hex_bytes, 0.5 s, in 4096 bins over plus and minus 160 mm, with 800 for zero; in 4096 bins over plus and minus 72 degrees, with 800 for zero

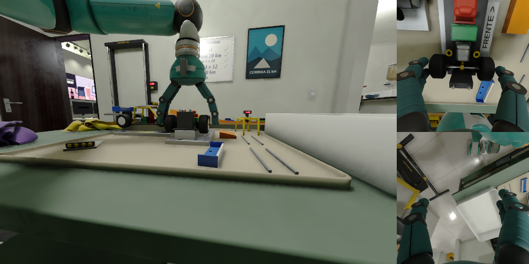R 304 -242 -58, 0 100 0, -83 0 57, 126, tips 0 -75 146, 12 74 147, -12 74 147. L -27 19 346, -1 100 0, 98 1 -18, 126, tips 0 72 146, 12 -71 146, -12 -71 146. Base. Head 34 9. Camera 936, 0 15 99, 100 0 0

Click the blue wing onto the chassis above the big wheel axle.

8008008008008008000008008008008008008008008008006C88D460B7FF7FF5D423A8007918088008A07FF800874809800800800800800
